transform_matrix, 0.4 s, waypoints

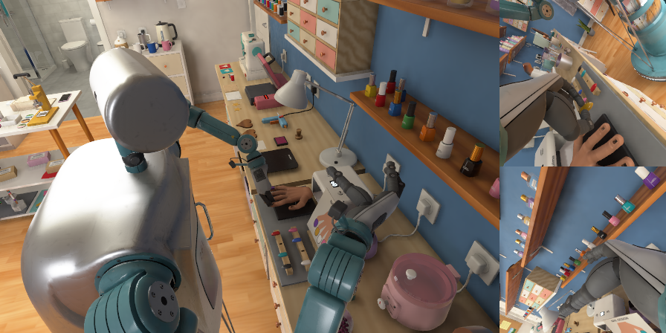R 471 -46 482, 10 98 14, 99 -9 -9, 96, tips 15 -12 123, 21 106 124, 4 106 125. L 357 321 100, 32 1 -95, 1 100 1, 3, tips 18 -33 107, 18 -58 108, 7 -44 65. Base. Camera 203 -489 863, 9 80 -59, 98 -18 -9
right matrix: 0.078 0.991 0.105 0.471 -0.152 -0.092 0.984 -0.046 0.985 -0.092 0.143 0.482; gripper: 0.096; thumb: 0.015 -0.012 0.123; index: 0.021 0.106 0.124; middle: 0.004 0.106 0.125
left matrix: -0.948 0.008 0.317 0.357 0.010 1.000 0.005 0.321 -0.317 0.008 -0.948 0.100; gripper: 0.003; thumb: 0.018 -0.033 0.107; index: 0.018 -0.058 0.108; middle: 0.007 -0.044 0.065
base: 0.000 0.000 0.000

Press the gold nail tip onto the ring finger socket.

right matrix: 0.078 0.991 0.105 0.471 -0.152 -0.092 0.984 -0.046 0.985 -0.093 0.143 0.482
left matrix: -0.996 0.020 0.085 0.370 0.020 1.000 0.003 0.393 -0.085 0.004 -0.996 0.090; gripper: 0.000; thumb: 0.018 -0.036 0.104; index: 0.019 -0.055 0.106
